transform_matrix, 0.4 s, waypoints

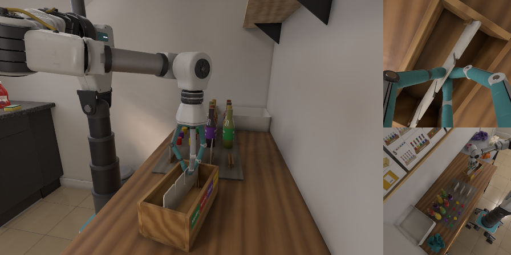R 518 -323 121, -3 -1 -100, 98 -17 -3, 0, tips 0 -8 199, 4 3 199, -4 3 199. Base. Camera 634 -853 427, -20 93 -30, 98 21 1
matrix: 0.172 0.985 -0.027 0.518 0.985 -0.172 -0.010 -0.323 -0.014 -0.025 -1.000 0.121; gripper: 0.000; thumb: 0.000 -0.008 0.199; index: 0.004 0.003 0.199; middle: -0.004 0.003 0.199
base: 0.000 0.000 0.000

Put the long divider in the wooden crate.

matrix: 0.171 0.985 -0.023 0.518 0.985 -0.171 -0.016 -0.322 -0.020 -0.019 -1.000 0.080; gripper: 0.017; thumb: 0.000 0.008 0.193; index: -0.016 -0.009 0.189; middle: 0.016 -0.009 0.189
